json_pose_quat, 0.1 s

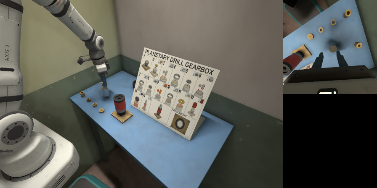R 516 66 122, 0 -1 -100, 59 81 -1, 44. Base. Camera 35 -482 593, 66 42 -63, 51 -86 -3
{"arm": {"position": [0.516, 0.066, 0.122], "rotation": [0.003, 0.311, 0.950, -0.005], "gripper": 0.044}, "base": [0.000, 0.000, 0.000]}

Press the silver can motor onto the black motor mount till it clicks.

{"arm": {"position": [0.520, 0.077, 0.107], "rotation": [0.003, 0.311, 0.950, -0.003]}}
